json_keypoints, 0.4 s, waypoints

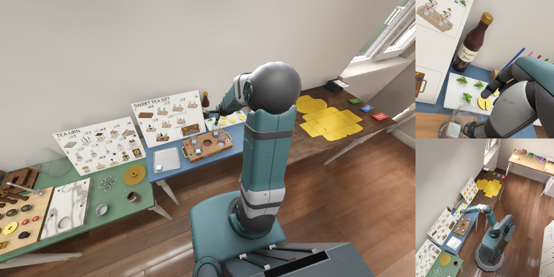R 592 -36 190, 6 15 -99, 95 -32 0, 27, tips 15 18 125, 15 76 126, 7 43 74. Base. Head -13 53. Camera 12 156 798, 59 -14 -80, -23 -97 0
{"arm": {"points": [585.5, -53.9, 308.1, 569.7, -28.1, 189.6, 614.6, -43.0, 189.8], "thumb": [14.8, 17.6, 124.8], "index": [15.3, 76.3, 125.5], "middle": [6.5, 43.4, 74.0]}, "base": [0.0, 0.0, 0.000], "head": [-0.232, 0.920]}

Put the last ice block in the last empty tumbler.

{"arm": {"points": [551.2, 49.9, 326.9, 532.9, 52.2, 205.9, 581.6, 54.0, 208.4], "thumb": [14.9, 16.4, 124.8], "index": [15.3, 77.2, 125.5], "middle": [6.5, 43.4, 74.2]}}
